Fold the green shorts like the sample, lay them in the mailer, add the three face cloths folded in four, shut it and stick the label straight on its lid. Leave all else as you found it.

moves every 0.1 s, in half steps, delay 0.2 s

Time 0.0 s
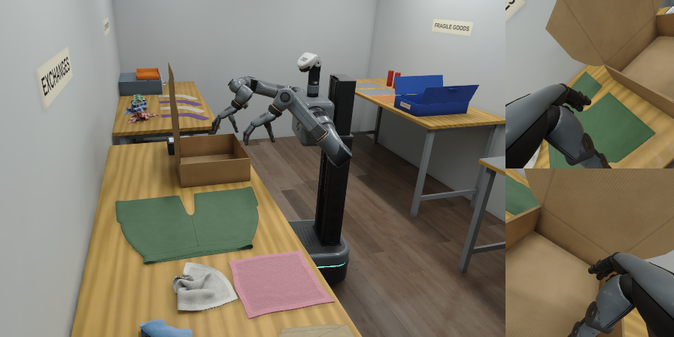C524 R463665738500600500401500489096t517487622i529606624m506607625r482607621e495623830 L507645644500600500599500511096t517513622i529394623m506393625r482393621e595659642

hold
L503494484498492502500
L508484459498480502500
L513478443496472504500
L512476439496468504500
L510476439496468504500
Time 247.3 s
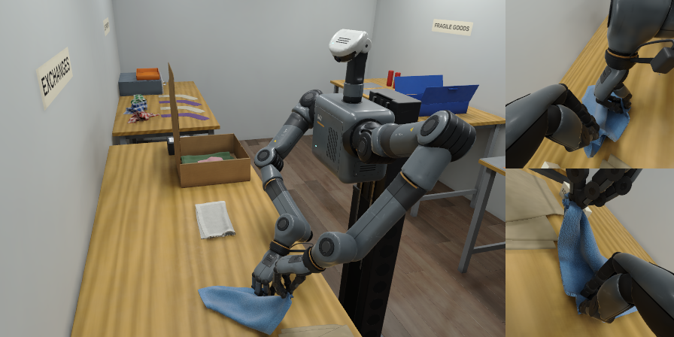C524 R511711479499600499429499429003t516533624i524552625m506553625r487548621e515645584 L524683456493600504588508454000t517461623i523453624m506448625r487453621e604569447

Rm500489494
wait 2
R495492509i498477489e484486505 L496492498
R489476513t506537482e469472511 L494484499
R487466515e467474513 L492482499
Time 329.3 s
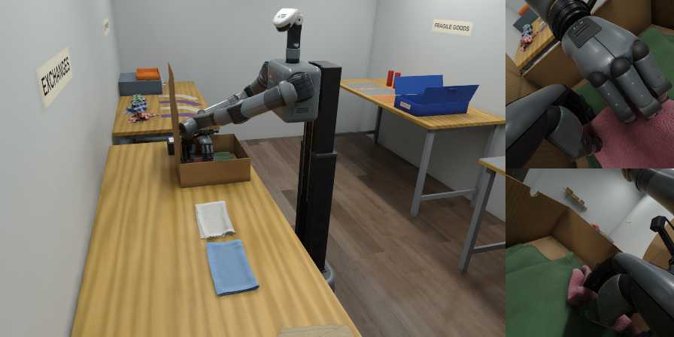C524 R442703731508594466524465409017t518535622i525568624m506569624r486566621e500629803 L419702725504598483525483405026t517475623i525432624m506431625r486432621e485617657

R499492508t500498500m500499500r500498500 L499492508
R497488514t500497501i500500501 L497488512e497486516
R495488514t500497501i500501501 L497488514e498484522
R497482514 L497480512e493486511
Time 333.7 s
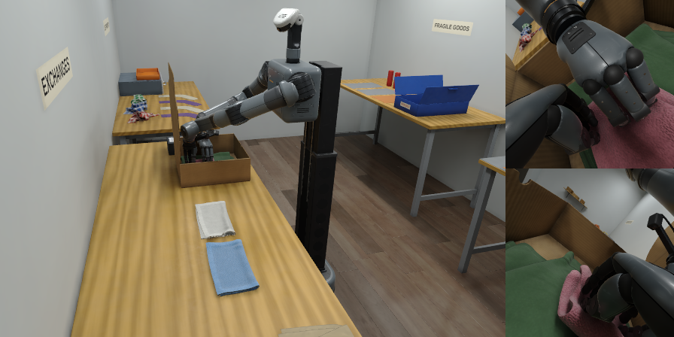C524 R442705726508594466524465409005t517537623i525559625m506559625r486559621e498630801 L421705721504599483525483405007t517465623i524442624m506441625r486441621e483616651

R495506514 L495502513
R497504514t499491502 L495502514
R497504516t499491502m500499499 L497502512
Rt499490502
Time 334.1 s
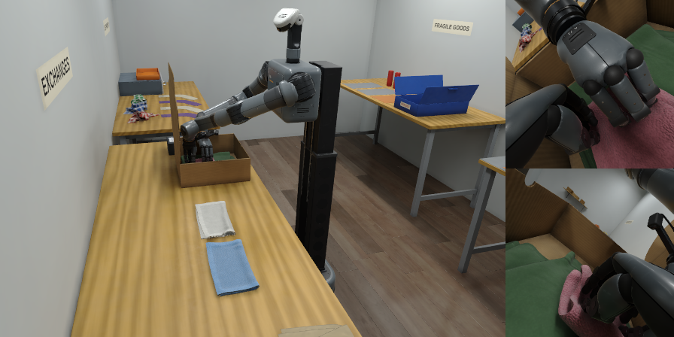C524 R441705729508594466524465409006t517537623i525559625m506559625r486559621e498630802 L421705724504599483525483405007t517465623i525442624m506441625r486441621e484617656

R499504506 Li500495501
Rt499490503
Rt499490503
hold
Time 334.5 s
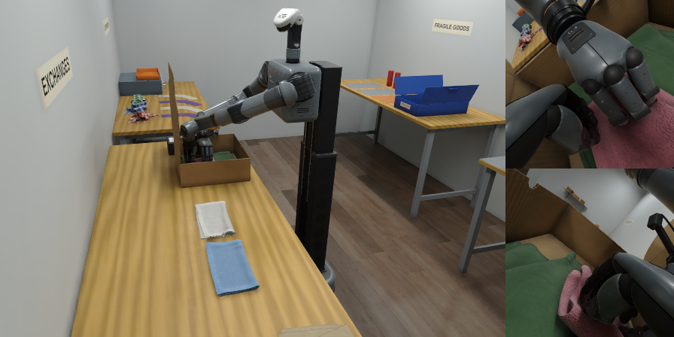C524 R441705730508594466524465409006t517536623i525559625m506558624r486559621e498630802 L421705724504599483525483405008t517465623i525441624m506441625r486441621e485617657

Rt499489502m500500501
Rm500501501
L498502502i500496502
Rt499488502
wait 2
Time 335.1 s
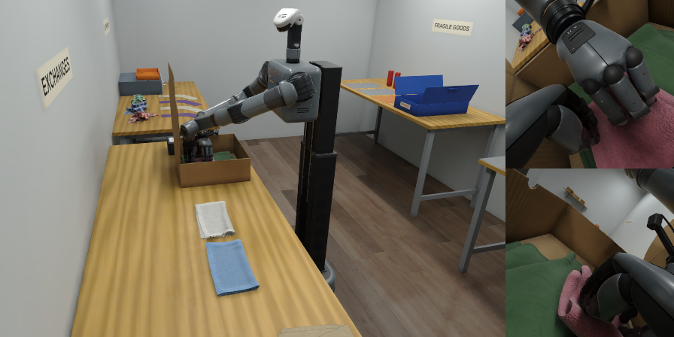C524 R441705730508594466524465409007t517536624i525559625m506559625r486559621e498630802 L421705724504599483525483405008t517465623i525441625m506441625r486441621e485617657

Rt499488501
hold
hold
Rt499488502 Li500496500
Rt499492502m500500499r500498500
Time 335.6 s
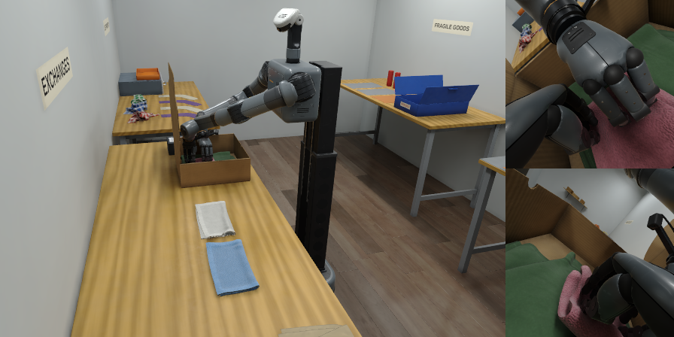C524 R441705730508594466524465409008t517534623i525559625m506559625r486559621e498630802 L421705725504599483525483405007t517465623i525441625m506441625r486441621e485617657

R500498504502500500500t500501500i500498499m500498499r501494500 L498494502
R500474504508500501500t501506498i500496498 L498472502
R500458502510500501500i500496499m500498500 L500460500
R500470500506500501500 L500474498
R502488498 L500492498i500502500
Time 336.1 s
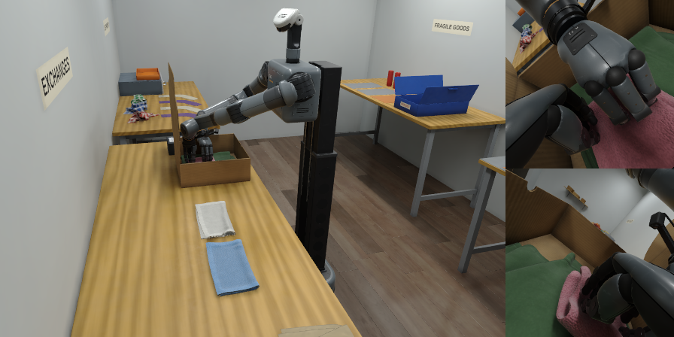C524 R441701730507595470524469408002t517538622i524556623m506557624r487554621e498626805 L421701725504598483525483405009t517465623i525438625m506441625r486441621e482614653

Rt499494502i500504501m500502500r499506500 Li500503500
R498500500 L500500500
Rm500502501 Li500502500
hold
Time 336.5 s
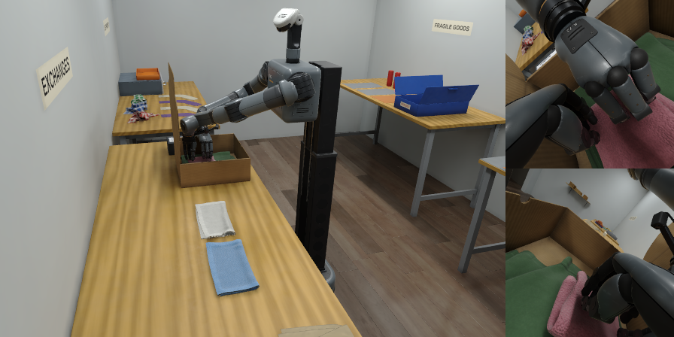C524 R441699730507596471524471408003t517537622i524557624m506558624r487556621e498625805 L421699725504598483525483405008t517465623i525439625m506441625r486441621e482614652

hold
hold
hold
R498474520508500503500t500498501i500502501m500502500r500502500e498468518 L495472514504500502500t500501500i500499500m500499500r500499500
